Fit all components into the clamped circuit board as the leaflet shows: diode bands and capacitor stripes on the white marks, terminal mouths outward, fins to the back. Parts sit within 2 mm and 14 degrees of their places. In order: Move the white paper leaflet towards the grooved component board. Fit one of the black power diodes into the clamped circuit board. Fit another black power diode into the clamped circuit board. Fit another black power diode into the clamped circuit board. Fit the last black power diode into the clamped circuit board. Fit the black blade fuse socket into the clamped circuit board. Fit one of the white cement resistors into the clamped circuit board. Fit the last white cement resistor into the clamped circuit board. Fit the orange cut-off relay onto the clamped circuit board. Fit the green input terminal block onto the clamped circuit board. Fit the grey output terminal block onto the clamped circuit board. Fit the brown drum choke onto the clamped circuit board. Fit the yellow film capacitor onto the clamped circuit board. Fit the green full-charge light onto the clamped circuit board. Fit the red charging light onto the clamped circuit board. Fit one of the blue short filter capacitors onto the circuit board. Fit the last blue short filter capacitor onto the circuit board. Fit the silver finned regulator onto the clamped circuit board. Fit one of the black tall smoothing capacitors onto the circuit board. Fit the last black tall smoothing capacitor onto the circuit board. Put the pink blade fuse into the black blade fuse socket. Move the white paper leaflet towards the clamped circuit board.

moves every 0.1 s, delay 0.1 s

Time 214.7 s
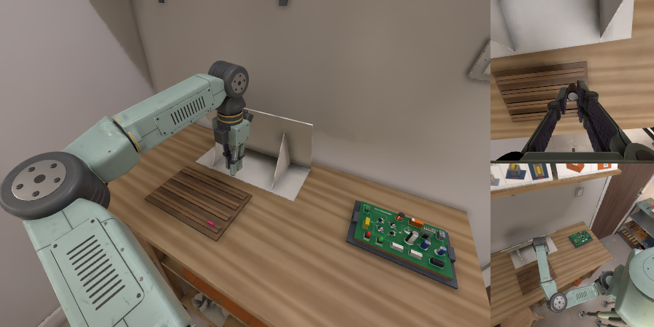C538 R494592370500600501577501436015e437550303

R543492465499517500500
R546496466499517499500
R548498468499517499500
R548500471499518500500
R549500474500518500500e524500522
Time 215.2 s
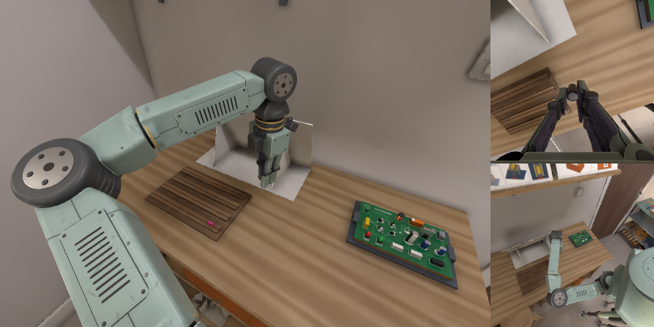C538 R515588354500600500557500418015e442547306

R551500475500518499500
R552501477499518499500
R552501481499518500500
R553500484500518500500
R555500486500518499500
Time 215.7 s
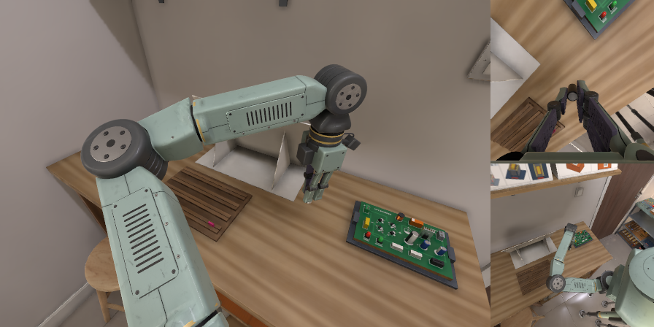C538 R544588340499600500524500403015e458545319

R554500488500517499500
R554500491500517499500
R555500494500518499500
R556500496501518499500
R557500499501517499500
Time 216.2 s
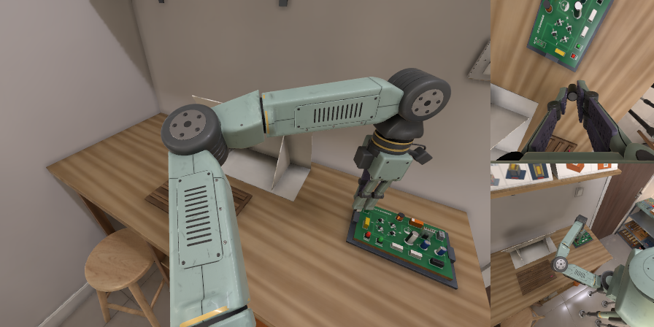C538 R573588334499600499492499400015e484544329

R556500501501517499500
R555500504500517499500
R554501506500516499500
R552505508501515499500
R541521507501512499500
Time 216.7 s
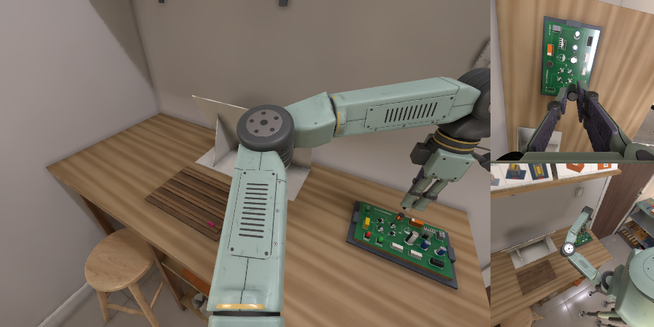C538 R602588335499600499461499408015e514546330

R527538506501508499500
R513546504
R503544502
R499535501
R499524501
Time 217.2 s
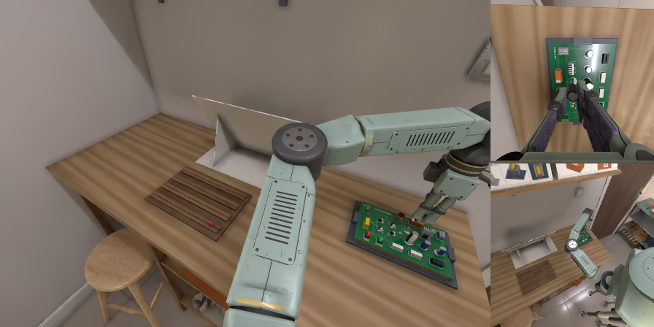C538 R615605337500600500450500413015e526555330

R499512501
hold
hold
hold
R500502500
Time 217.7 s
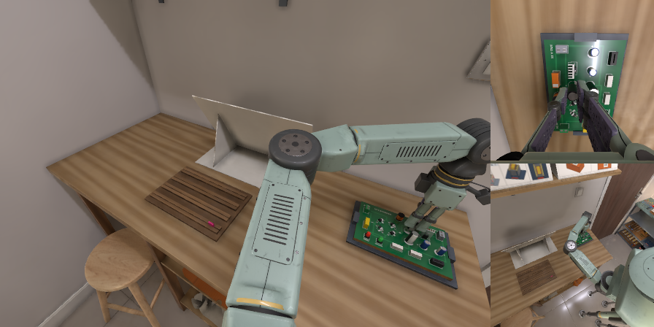C538 R615612338500600500450500413015e525558331

R500505499
R500506499
R500505500
hold
hold
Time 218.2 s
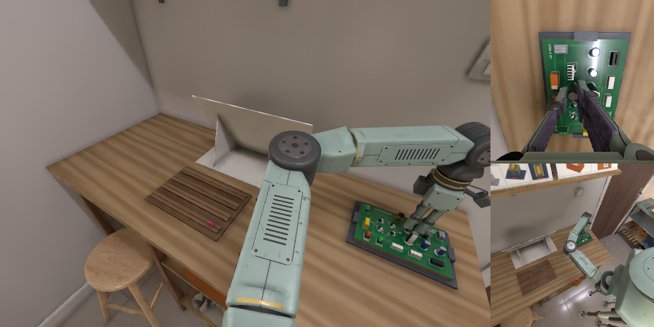C538 R615614337500600500450500413015e525559332

hold
R500501500
R500503500
R500504500
R500503500
hold
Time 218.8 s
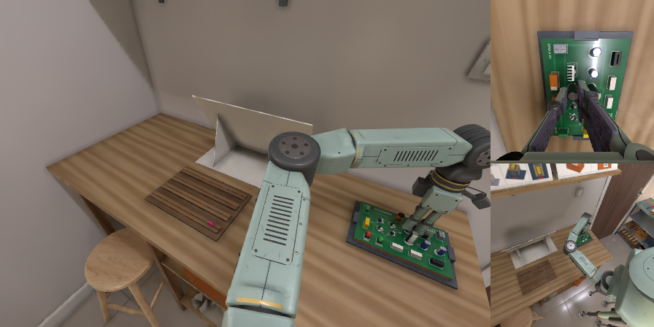C538 R615615337500600500450500413015e525560332

hold
R500501500500500500510
R500501500500500500506
hold
hold
R500495500
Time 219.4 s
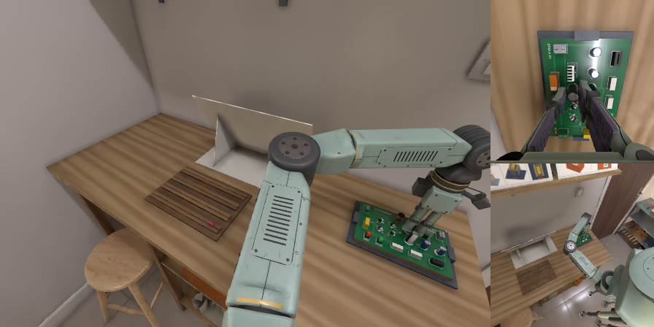C538 R615615337500600500450500413022e525560332

R500485500
R496473500
R489462500
R475463501
R459476502e463492505
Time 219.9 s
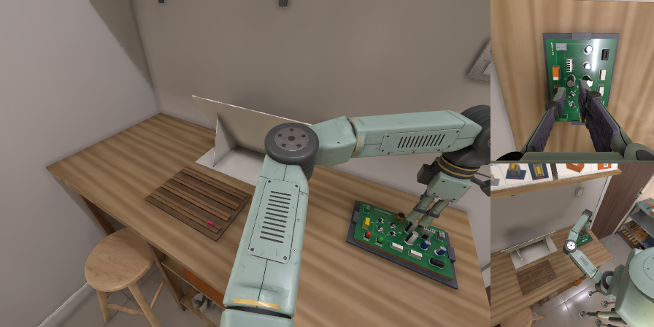C538 R612603337501600500450500413022e523554331

R449490503500500501494e451499506
R444497503e446500504
R444500502
R444501502499501500500
R445501503
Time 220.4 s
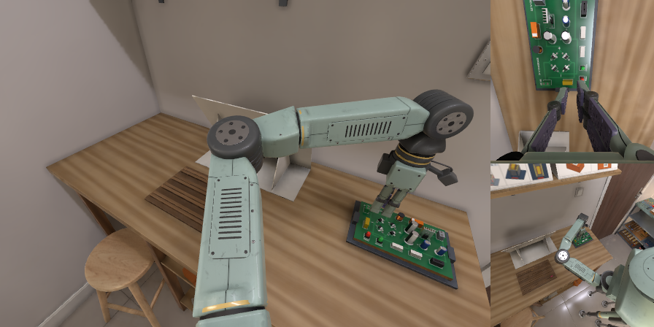C538 R587598338500600501450501413016e498552333

R445500503
R443501502
R443501502
R443501502
R444500502e451492473
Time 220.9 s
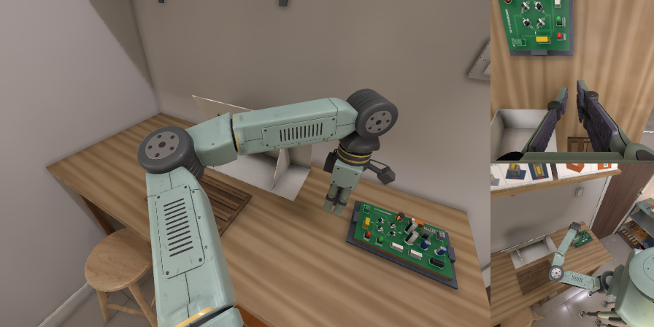C538 R555598340501600500449501414016e469554327

R444500502e452491469
R444500503500501501500e455499469
R445501503
R444501503e460500464
R445501502e463493459
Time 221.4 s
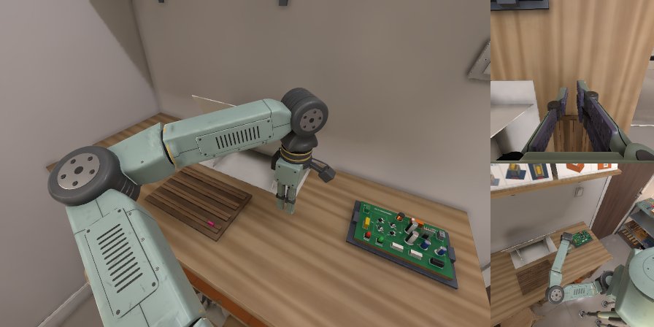C538 R526598341501600500448501414016e444554311

R445501502
R444504502
R445506502e473502460
R446511503e477495458
R448516502
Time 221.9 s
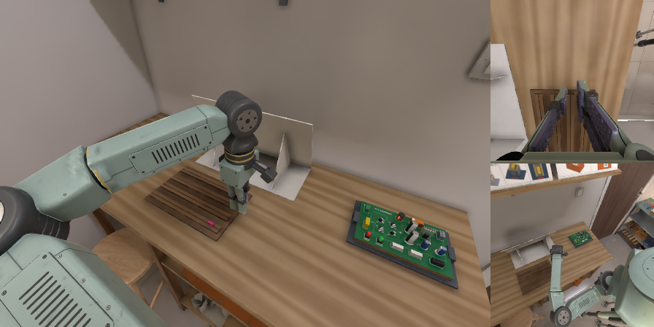C538 R497600342501600500448500414016e426555290

R454524502
R464530502
R479529501
R490524500
R497516500
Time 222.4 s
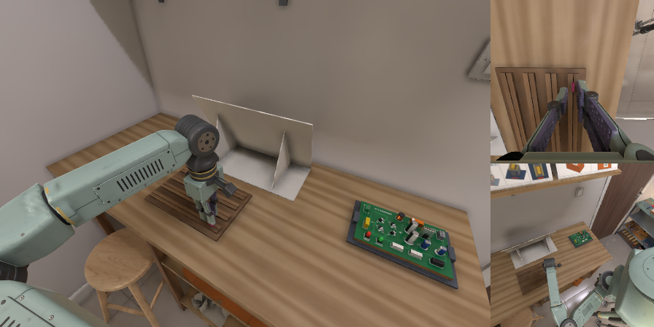C538 R478612343501600500448500414016e418561276

hold
hold
hold
hold
R500506500
R500512500
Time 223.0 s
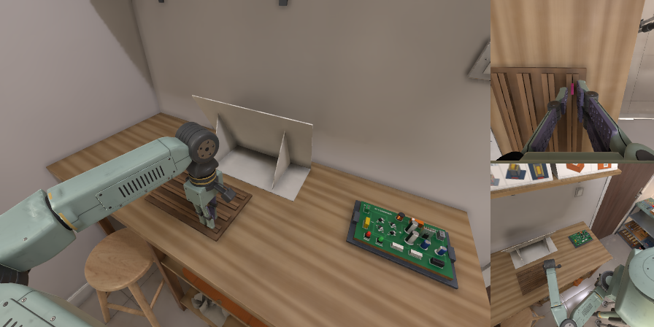C538 R478616343500600500448500414016e418563275

R500512500
R500508500
hold
hold
R500500500500501500484
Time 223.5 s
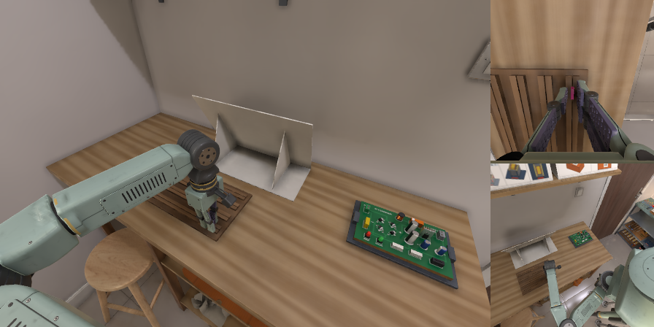C538 R478621343500600500448500414016e417565275

hold
hold
hold
hold
hold
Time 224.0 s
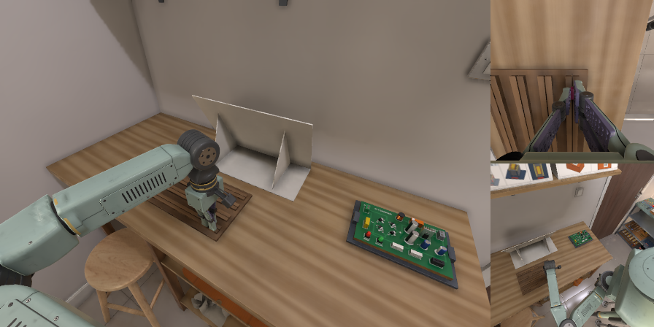C538 R478621343500600500448500415004e417565275

hold
hold
R500490500
R503481499
R515476497
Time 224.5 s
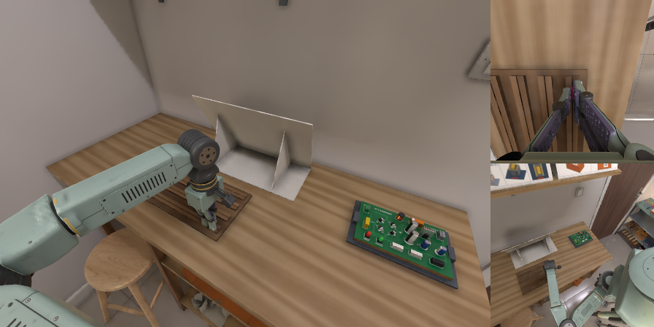C538 R478619343500600500448500415004e418564275

R529478494
R542485492
R550491490500499500500
R554496489
R555498489
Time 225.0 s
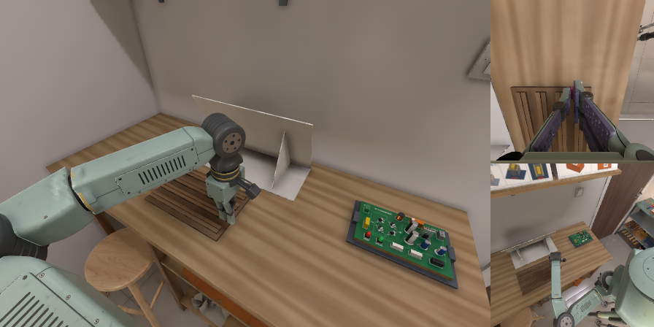C538 R494610339500600500448500414004e423557284

R553499489
R552500489
R554500489
R553500489
R552500489
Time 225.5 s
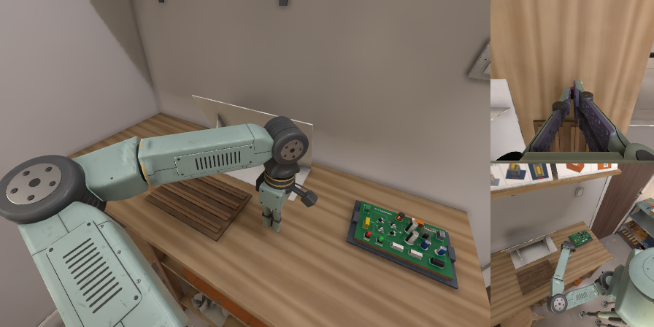C538 R523609334499600500449500414004e438551304

R553500489
R554500489
R553500490500499499500
R553500489
R553500489
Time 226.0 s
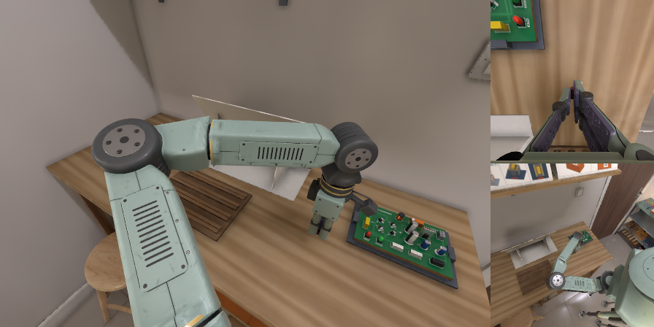C538 R550609328499600500449500414004e461546320

R552500490
R553499490
R554499489e554509515
R553500489e553517514
R553501489e553514509
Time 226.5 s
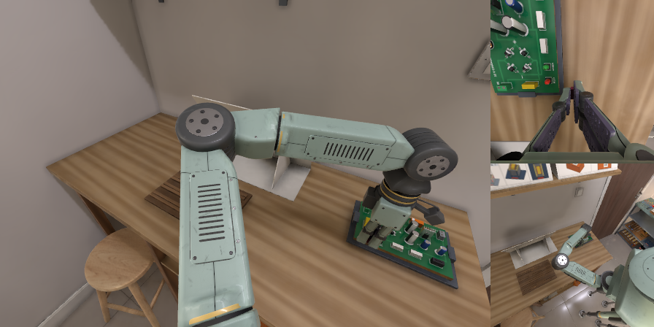C538 R579609322499600500449500414004e489545330

R553500489e554505502
R553500489
R552500490500499499500
R547500491
R539501492
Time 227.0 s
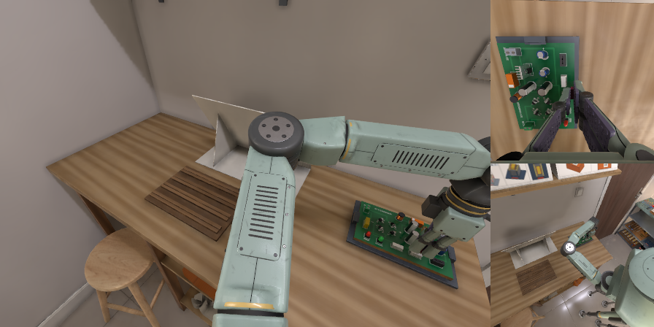C538 R607609316499600500450499414004e518549331

R524507495
R510512499
R501509502
hold
hold
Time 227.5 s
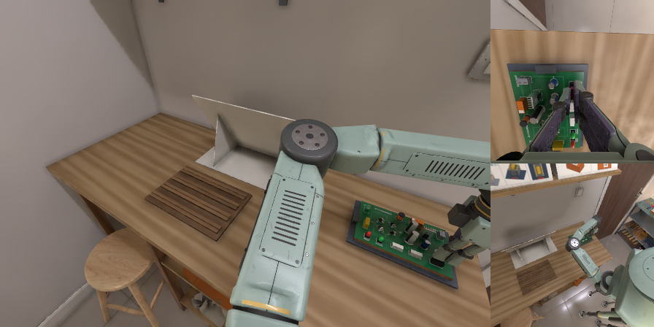C538 R618613314500600500450500413004e529551329

hold
R499503500
R499505500
R500506500
R500504500
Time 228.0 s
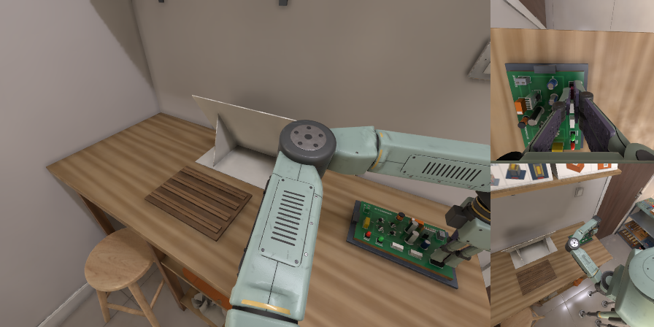C538 R618614314500600500450500413004e528552329

R500503500
hold
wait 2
R500501500
R500502500
R500503500
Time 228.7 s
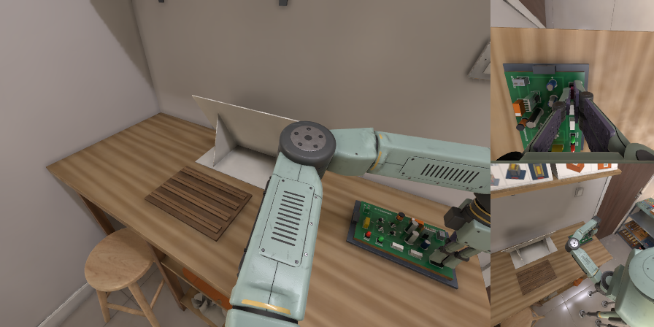C538 R618615314500600500450500413004e528553329

R500503500
R500502500
hold
hold
R500502500500500500510
R500502500500500500507
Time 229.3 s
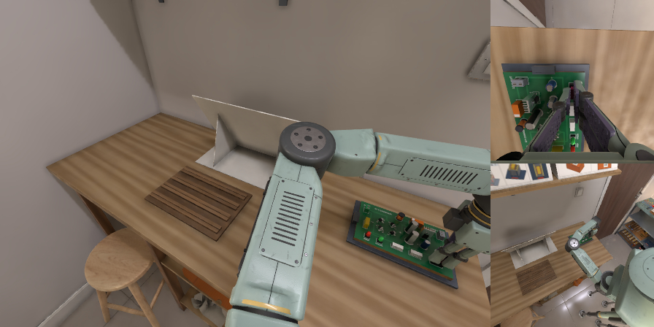C538 R618616314500600500450500413004e528553329

hold
hold
R500497500
R500492500
R500485500
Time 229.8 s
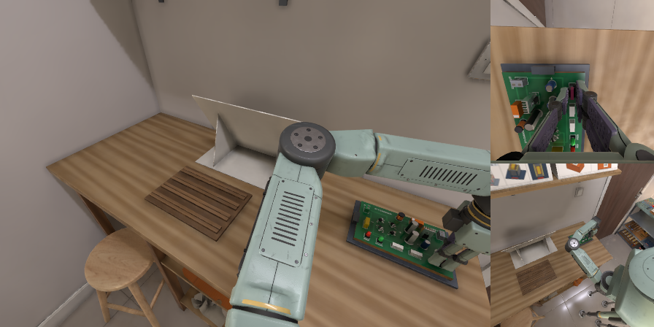C538 R618616314500600500450500413013e528553329

R500477500
R498469504500500500540
R495463511500500500540
R491463519500500501540
R488468525500500500540
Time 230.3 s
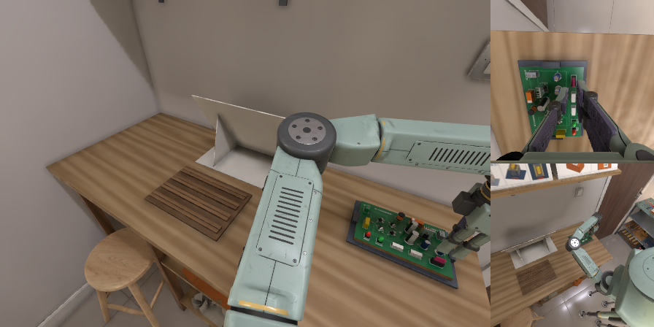C538 R617603316500600500450500413017e527547328

R488476524500500500540
R491486518500500500540
R495493511500500501534
R498497505
hold
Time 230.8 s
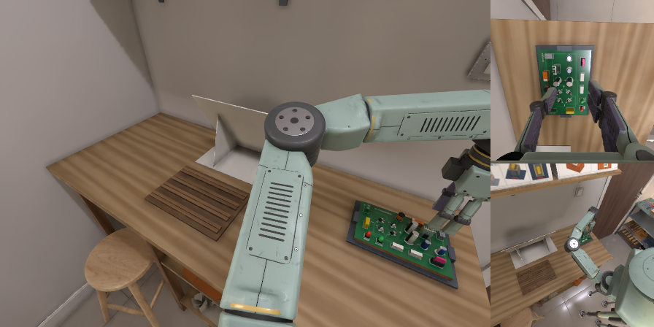C538 R612592327500600500450500413059e522543328

hold
hold
R496499502501496500475
R490497505502492500500
R484495509503487501500
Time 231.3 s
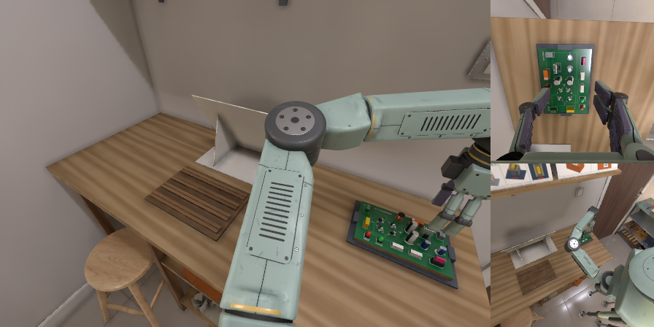C538 R611591327500600500452500412074e522543327

R479493511503484501500
R476492511504482501500
R475491510504481501500e480495501
R474491509504481501500e481501503
R473492509505481501500e479497501
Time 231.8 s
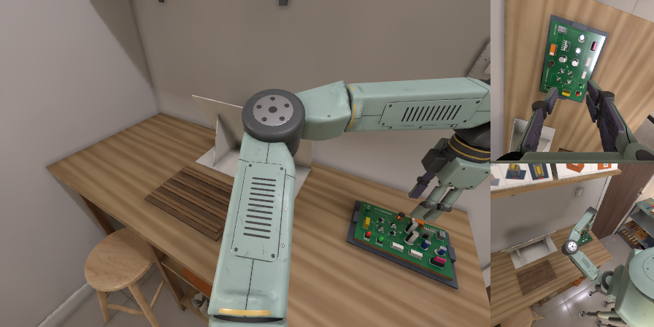C538 R600587332497600507479506402050e512538327

R473491508505481500500
R472490507505481500500
R471490506505481500500e478498499
R472490506505482500500e479503500
R472491506505482499500e478497497
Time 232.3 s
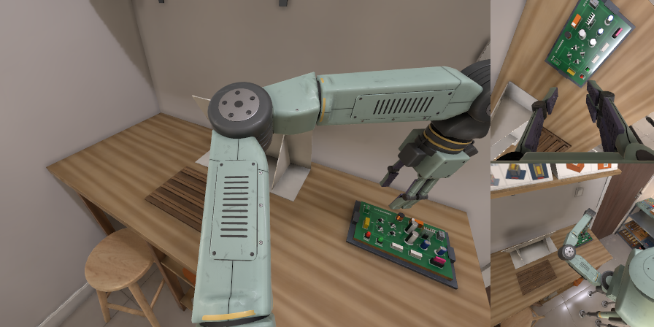C538 R586583336494599515513515402050e500536327

R471490505505481499500
R471489504505481499500
R471490504506481499500
R471490504506481498500e477501496
R471490504505482498500e478507498
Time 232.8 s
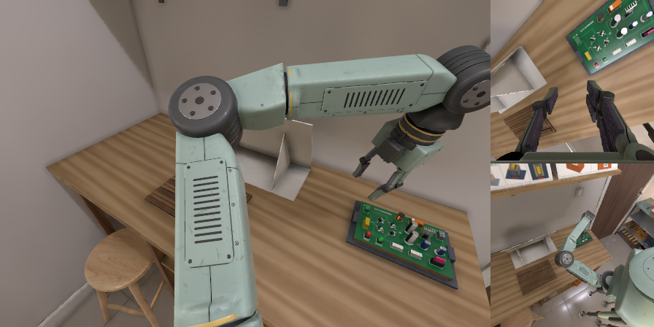C538 R571577339490597522546524414050e487531323

R470490505505482498500e477501494
R471490505506482498500
R471489504507482497500
R471490505507482496500
R471490506506482496500
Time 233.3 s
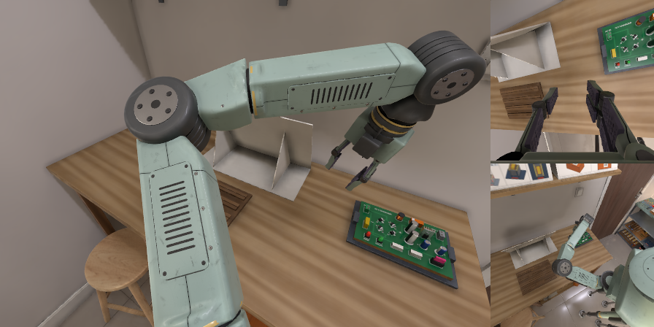C538 R555572341487595529572529437050e474531319

R472490506506482496500
R472490506507482496500
R474491506506484497500
R484494504504490498500
hold
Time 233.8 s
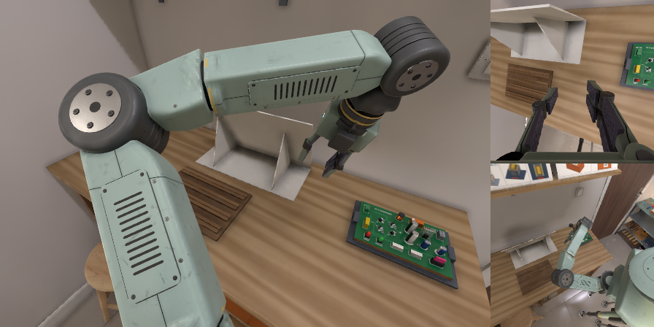C538 R540567344484592536590528467050e462527310

hold
hold
R489497504503493498500
R478493507506486496500
R473491509507482494500
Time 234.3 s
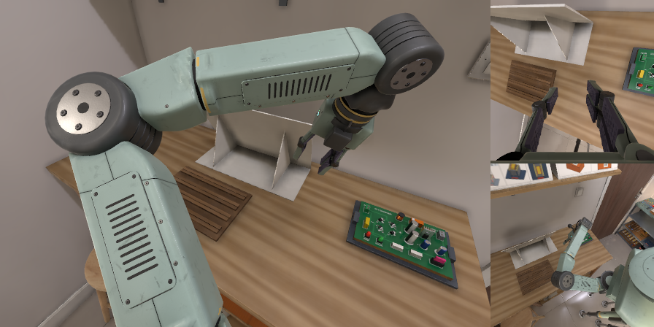C538 R537566345483591538593528474050e460526308

R474490510507482494500e482501487
R475491511507483494500
R476492512508484494500
R476493514508483494500
R477493515508483494500
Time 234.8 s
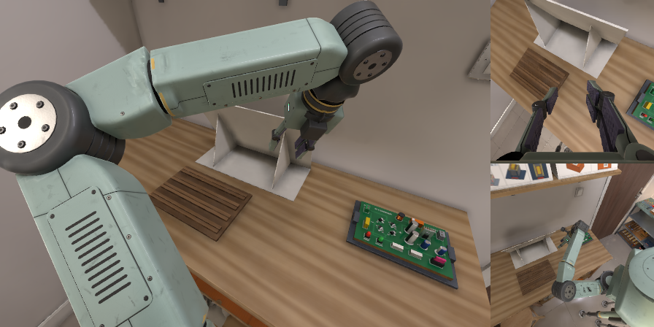C538 R524561350481588544598518508050e450526301

R478493517508483493500
R479493518508484493500
R480494519509484493500
R481494521509484492500e492505496
R483495523509485492500e493515506
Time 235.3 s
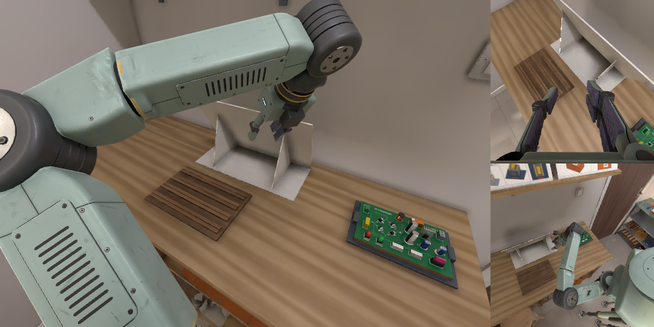C538 R512557359477583550592502538050e445527295

R483495525509485492500e495517510
R485496526509485492500e497511506
R486496528509485492500
R488497531509485491500
R490498532509485491500
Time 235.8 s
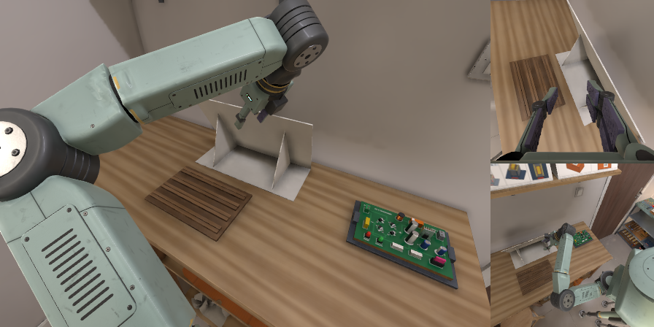C538 R504555373474579556577481561050e443532298

R490498535510485491500
R491498536510486491500
R494500535509488491500
R496501534509489492500
R498500528507492494500
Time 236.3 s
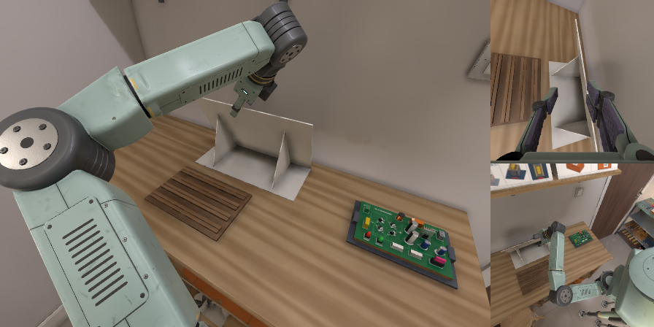C538 R499554391472574561553459574050e445535303

R498500520505494496500
R500500510503497497500
R500500503
hold
hold
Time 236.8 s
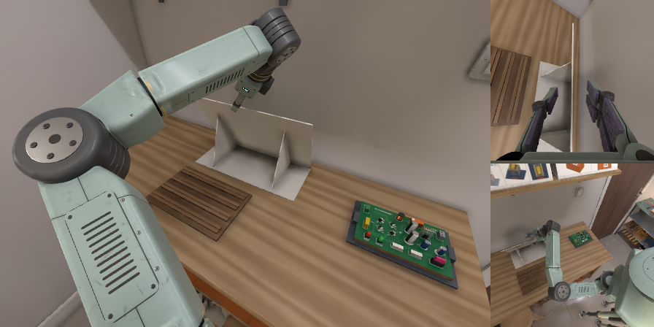C538 R498555400471571564543450575050e448536306

R503508504
R505517508
R507522511
R507523511500500500490
R506518509
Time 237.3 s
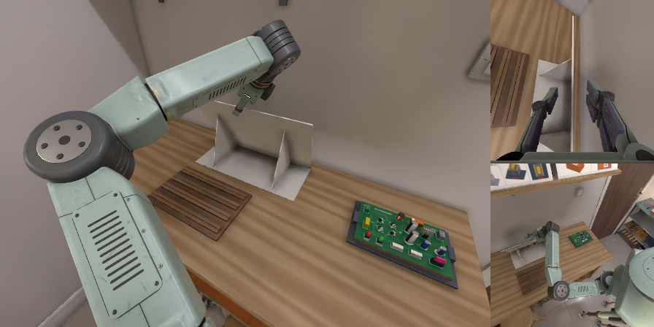C538 R500560403471571564543450575050e449539309

R503513506500500500475
R502507503
R501503502
hold
hold
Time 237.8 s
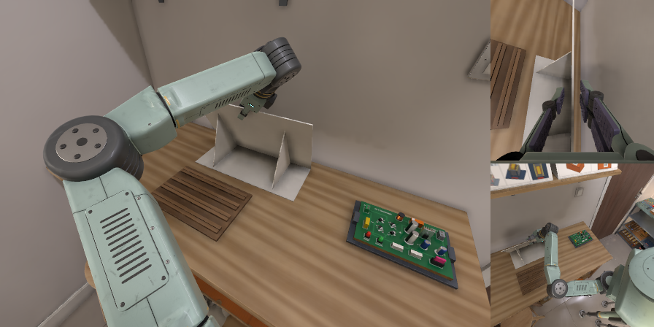C538 R501566406471571564543450575025e450541311

R500500500500500500475
hold
hold
hold
hold
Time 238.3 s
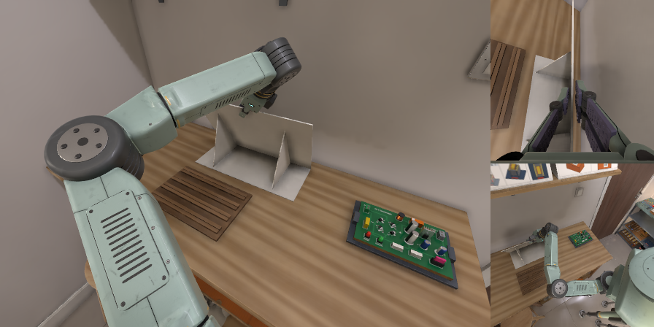C538 R501566406471571564543450575006e450541311

hold
hold
hold
hold
hold
R500491500
